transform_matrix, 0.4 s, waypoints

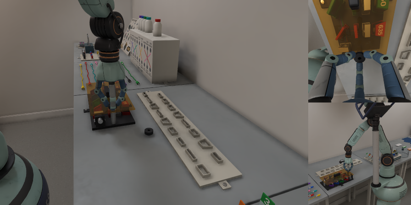R 277 229 85, 0 -1 -100, 81 -58 0, 23, tips 0 -19 146, 17 10 146, -17 10 146. Base. Camera 185 -399 393, 32 84 -43, 94 -35 3
matrix: 0.583 0.812 -0.004 0.277 0.812 -0.583 -0.007 0.229 -0.008 0.001 -1.000 0.085; gripper: 0.023; thumb: 0.000 -0.019 0.146; index: 0.017 0.010 0.146; middle: -0.017 0.010 0.146
base: 0.000 0.000 0.000

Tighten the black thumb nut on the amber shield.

matrix: 0.999 0.053 -0.004 0.277 0.053 -0.999 -0.004 0.229 -0.004 0.004 -1.000 0.085; gripper: 0.009; thumb: 0.000 -0.006 0.140; index: 0.000 0.001 0.137; middle: -0.002 0.000 0.138
